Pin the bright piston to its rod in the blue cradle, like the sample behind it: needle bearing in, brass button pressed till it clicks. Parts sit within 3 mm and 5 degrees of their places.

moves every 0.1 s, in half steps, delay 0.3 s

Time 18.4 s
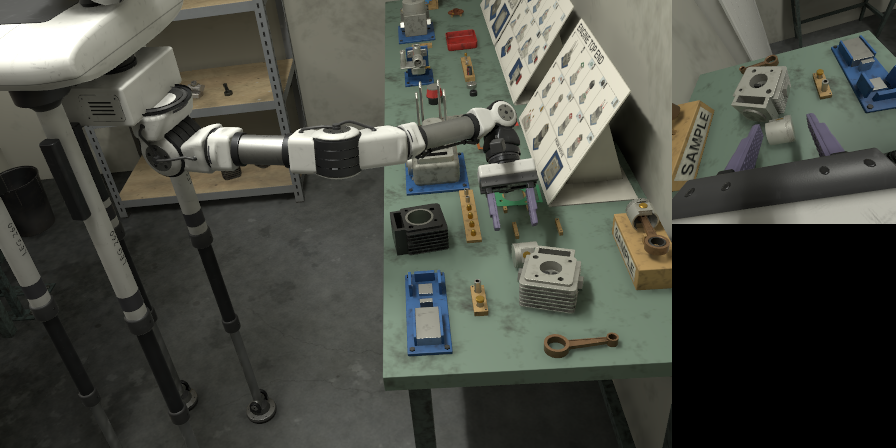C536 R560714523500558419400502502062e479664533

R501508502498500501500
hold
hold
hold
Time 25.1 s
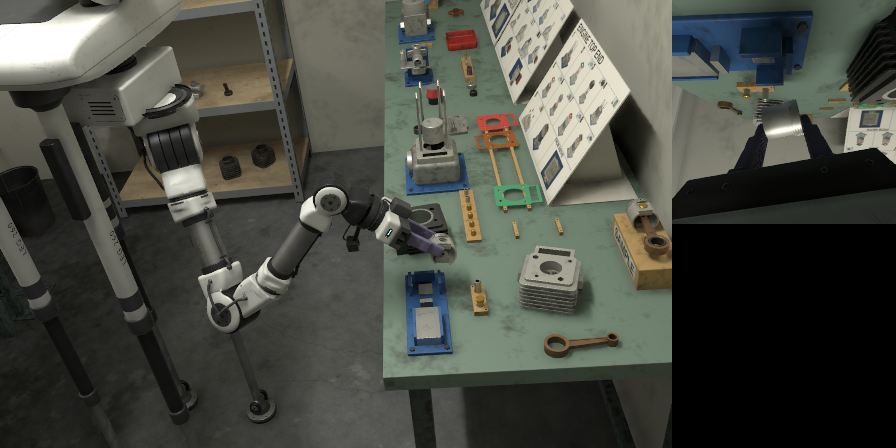C536 R519708508582557494497515599046e410741518

R484510495507504492500
R495504498
R500500500
hold
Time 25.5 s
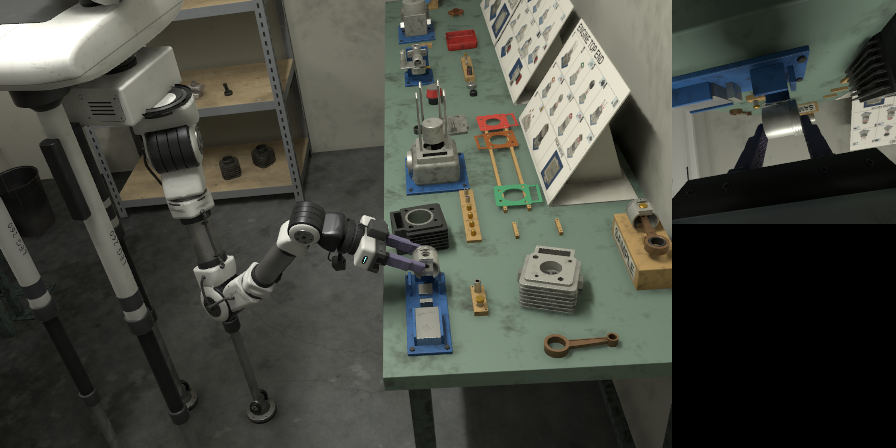C536 R511713505589545494506501600046e402750538

hold
hold
hold
R500502500
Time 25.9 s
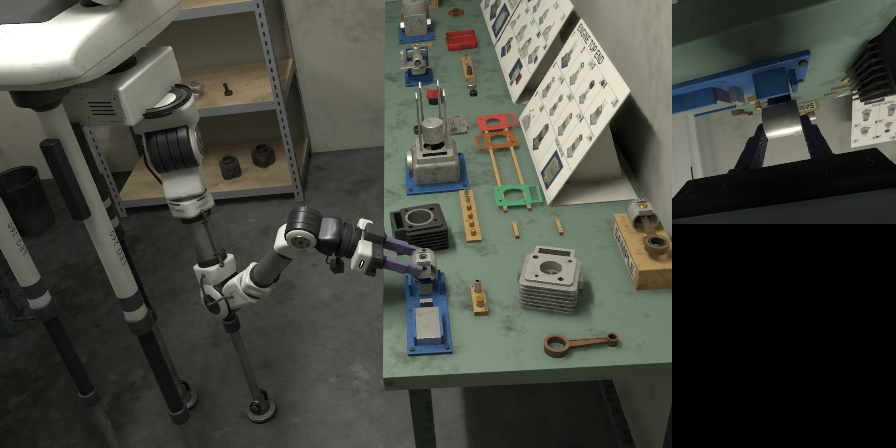C536 R510713505590544494506500600046e401750540

R501506497
R500510496501502502500
R499510494
R498510496
R499512498
R499512498500502500500
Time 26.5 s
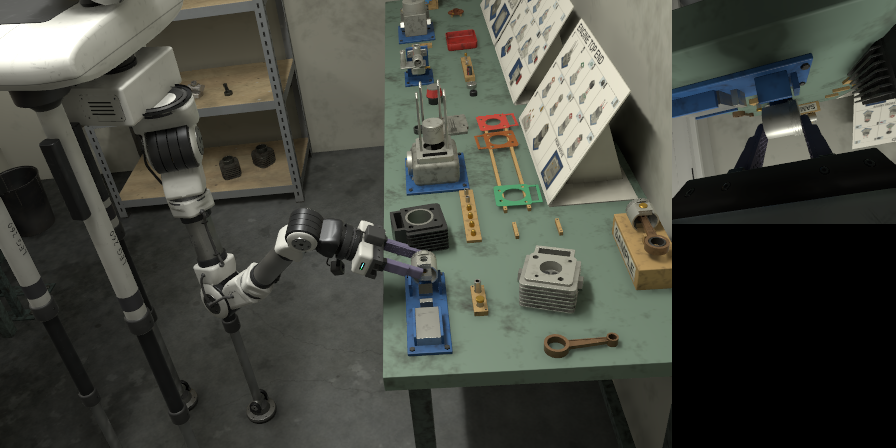C536 R510715504589544494507500600046e401751541

R501512497
R500510500
R500510500
R500510500
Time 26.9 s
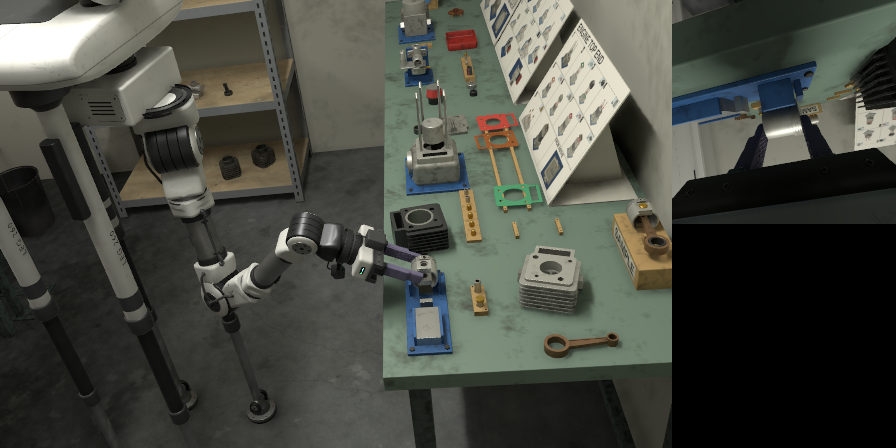C536 R510717504589544493508500600046e401751543

R500512500
R498512501
R498510501
R500508500
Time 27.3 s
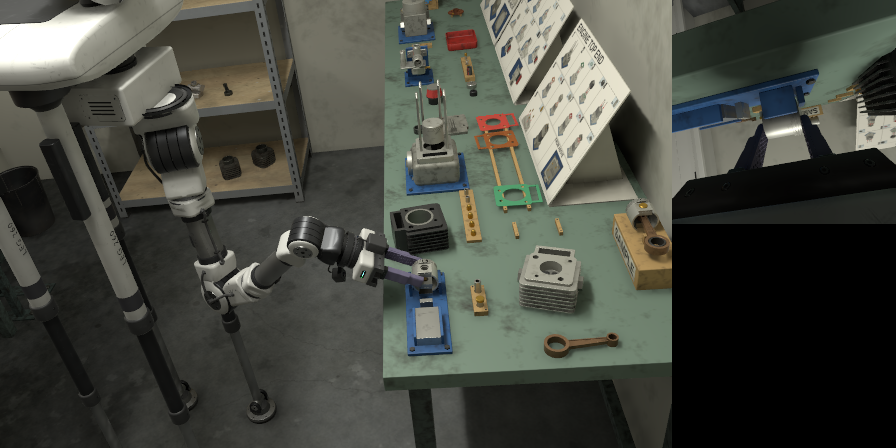C536 R510719504589545493508500600046e401751545

hold
hold
R500504500501500502515
hold
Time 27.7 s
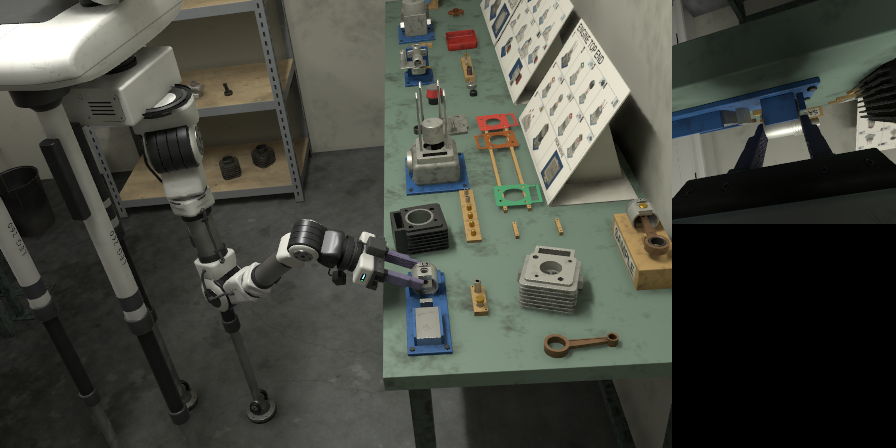C536 R510721504589544493508500600046e400752548

hold
hold
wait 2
R500496500
R500484500
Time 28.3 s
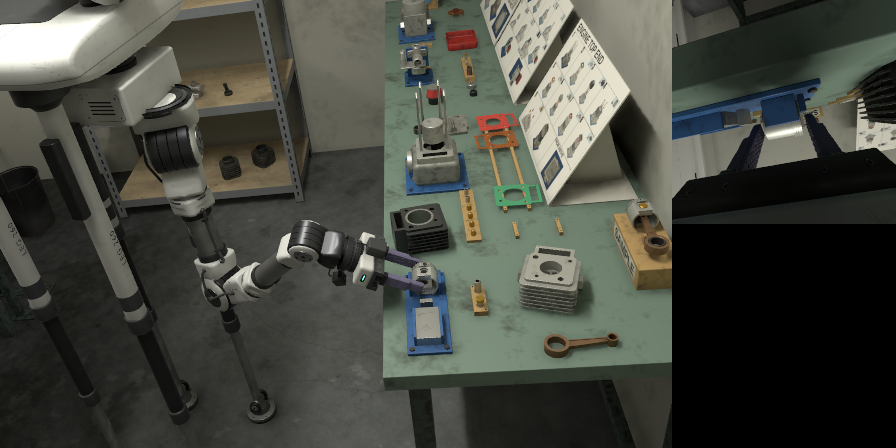C536 R510721504589544493508500600061e400752548

R502468499
R502458499500498500500
R504454498496496502500
R511458490487490505500
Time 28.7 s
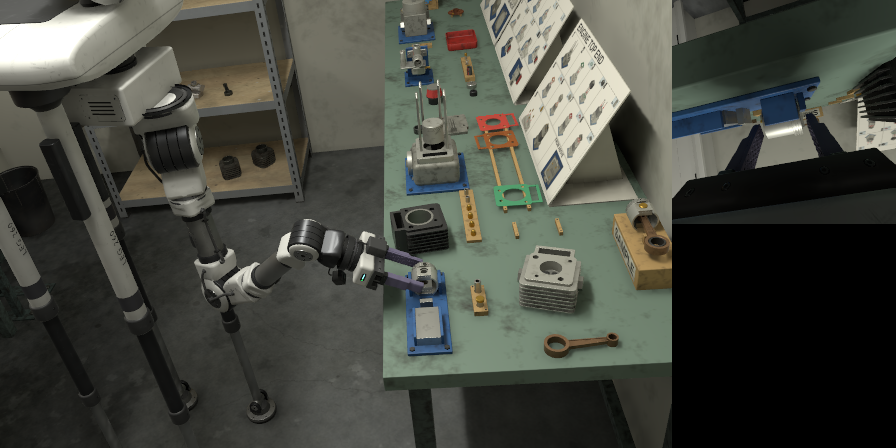C536 R510720504589545493508500600061e400752547

R518466483479484507500e510472411
R524478481473478510500
R524486481470476511500
R524492481469476510500
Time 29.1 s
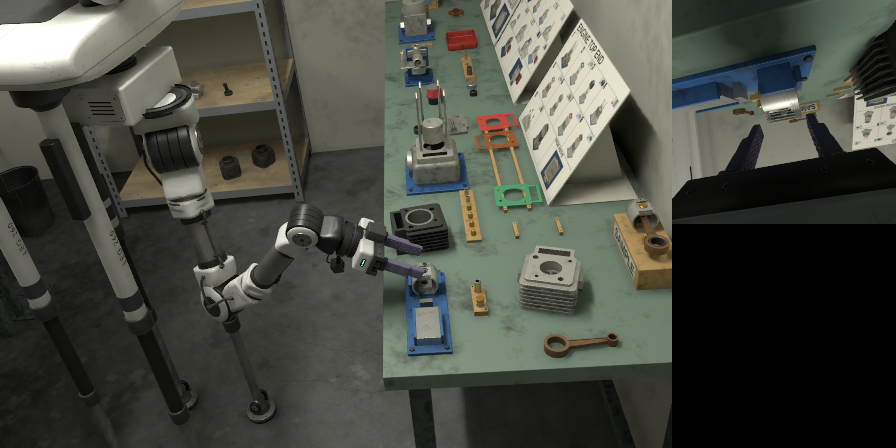C536 R511711503589546494505504600061e402749534

R523494479469478510500
R523496479469478510500
R524498481469476510500
R525500478471476509500
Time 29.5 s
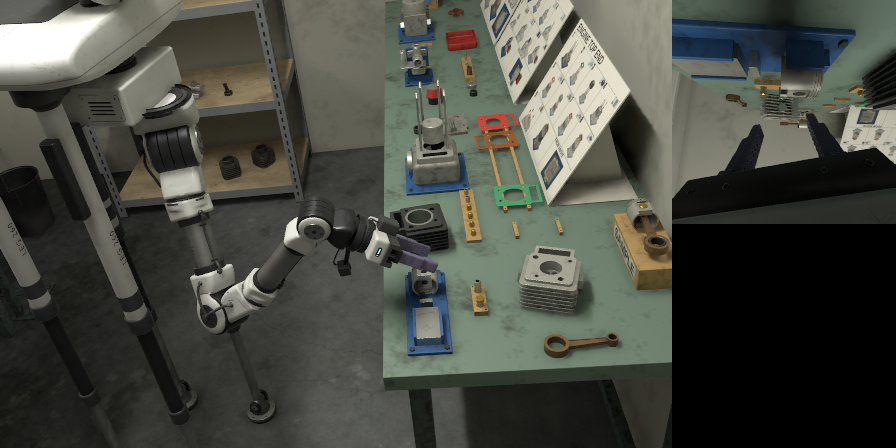C536 R516708499586551498488524596061e405742518

R525500478471476509500
R525500478469478510500
R523500479469478510500e509462457
R523502479469478510500e508462460
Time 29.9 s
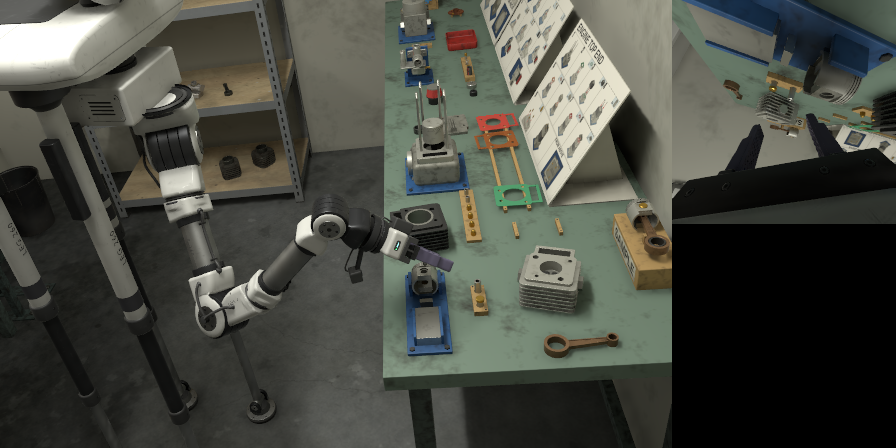C536 R522708495582557500470543585061e408735507

R524504476469476510500e510462463
R525504478469476510500e512464467
R524504476470478507500
R522504477470478507500
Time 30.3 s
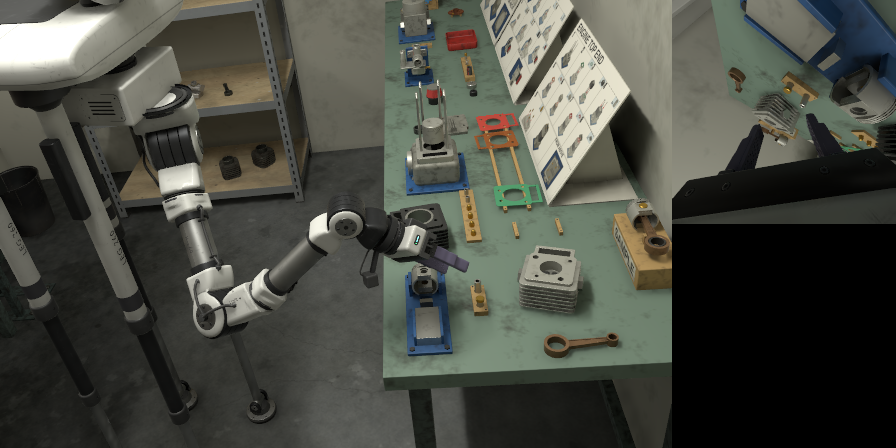C536 R527708490578562500454558567061e410727498

R522504477468476508500
R524504476468476508500
R525506478469478510500
R525506478469478510500
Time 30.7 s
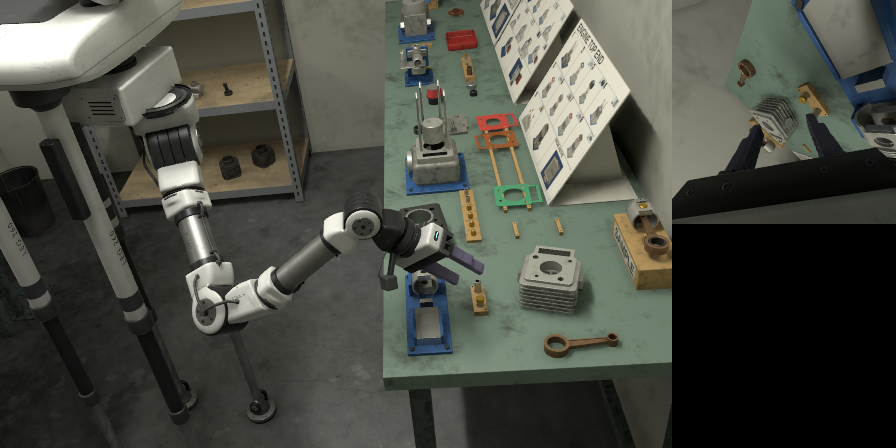C536 R532709486574567498441567544061e413720492

R524504476468478508500
R524506476470476507500
R525506478470476507500
R525506478468478508500
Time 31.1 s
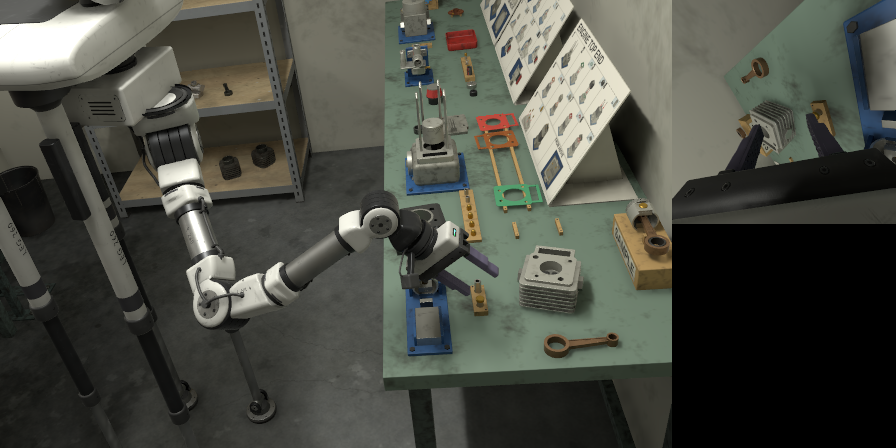C536 R537710481571571495431570517061e416712487

R524508476467478506500
R524508476467478506500
R524508476470478507500
R525506475470476507500
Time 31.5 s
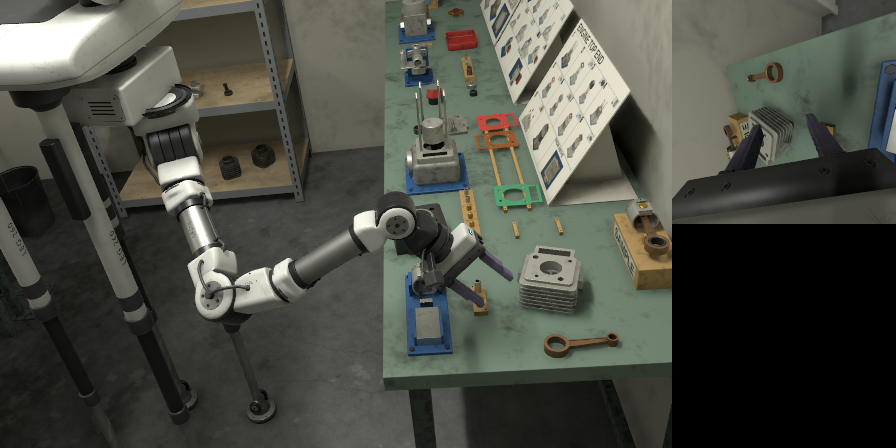C536 R542712477568573490427567489061e420706484

R525508475468476508500
R525506475467478506500
R525508478467478506500
R524508476469478505500
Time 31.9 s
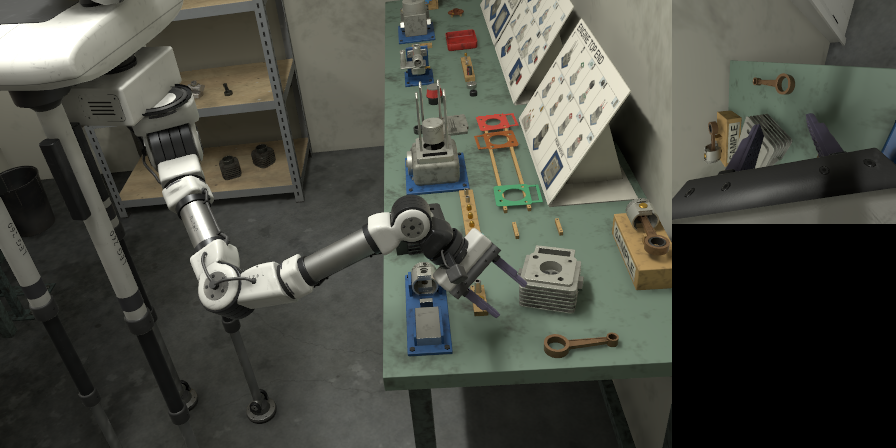C536 R548713472567573485428558462061e423700483

R524510476469476505500
R525510475469476505500
R526510477467478506500
R526510477467478506500
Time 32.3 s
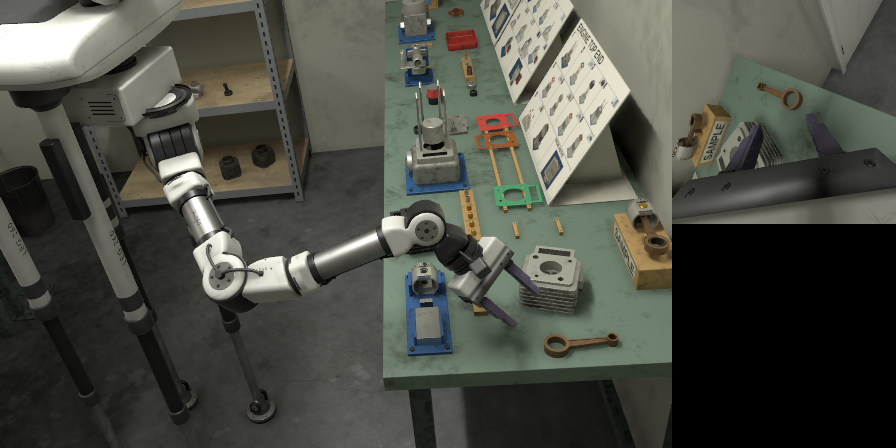C536 R553715467567572479434543438061e426696482

R525512478467478506500
R525514478469478505500
R525514478471478504500
R519518481475482504500
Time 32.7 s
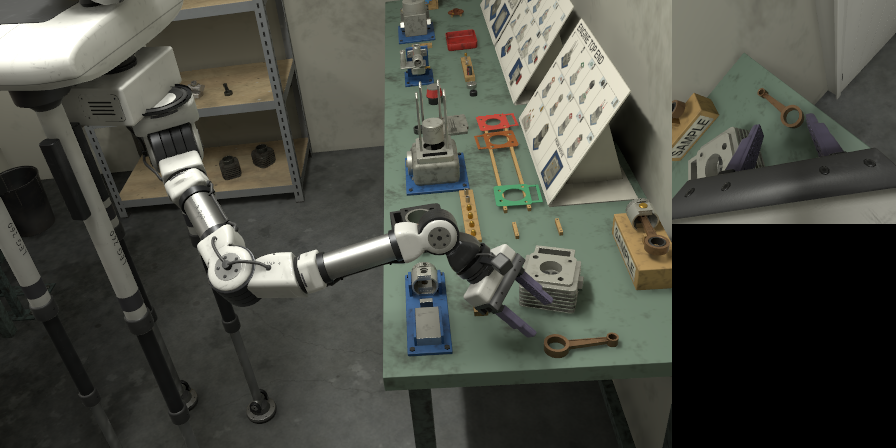C536 R559717462568569474445524420061e429692482

R513518486481488503500
R506512494
R504504498498498501500
hold
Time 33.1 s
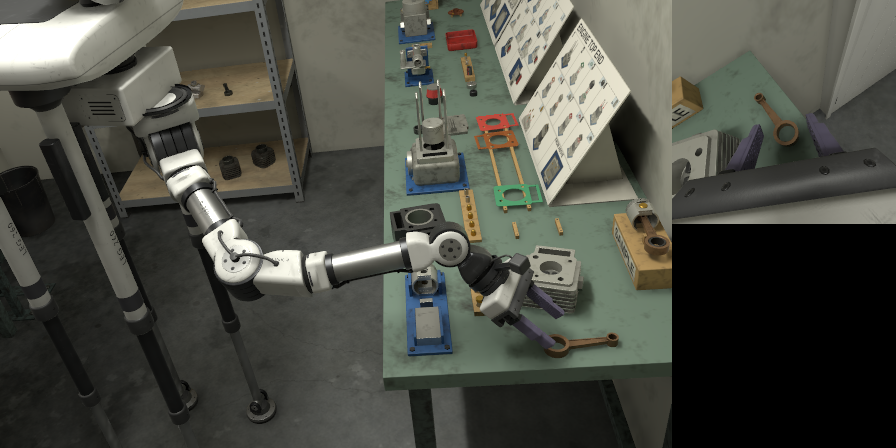C536 R564721458570565470457504410061e432690482

R500498500
hold
hold
hold
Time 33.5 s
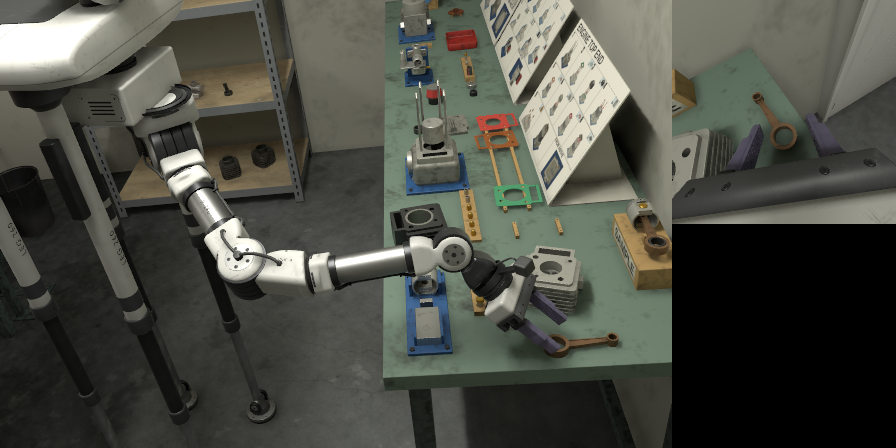C536 R565722457570565469460500408061e433690483

R503512505500498500500
R506524511
R506530511500498500500
R503526505
R500522500
R500518500
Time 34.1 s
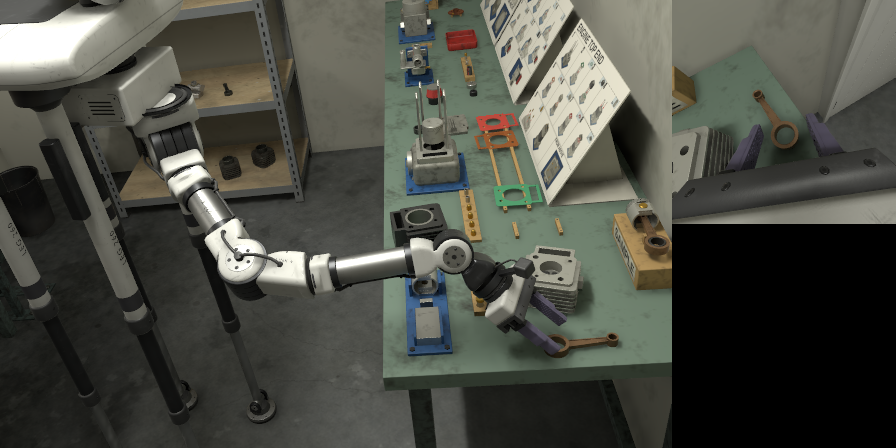C536 R565724458570565470461500408061e434691483

hold
hold
R500500500
hold
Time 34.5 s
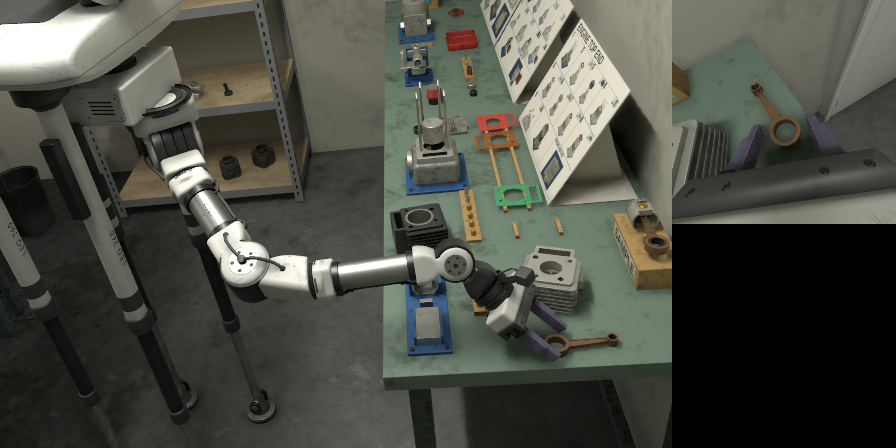C536 R565729458570565470461500408061e434693484

R500502500500500500460
R500500500500500500460
R500500500500500500460
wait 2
R500500500500500500460
R500500500500500500490
